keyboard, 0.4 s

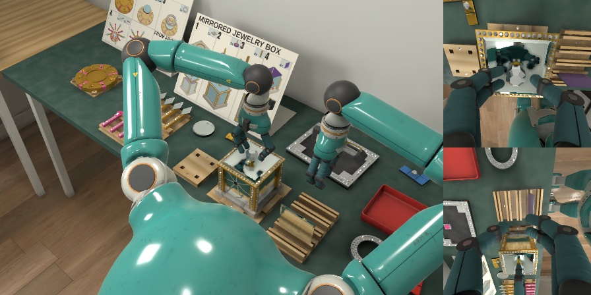R 238 789 705, -1 100 0, -65 -1 -76, 26, tips 0 -22 146, 12 21 146, -12 21 146. L 80 843 844, 0 100 0, 76 0 -65, 40, tips 0 29 145, 12 -28 147, -12 -28 147. Base. Camera 1798, 0 70 71, 100 0 0

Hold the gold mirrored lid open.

L> f9 x2 thumb 0 -3 0 index 0 3 0 middle 0 3 0
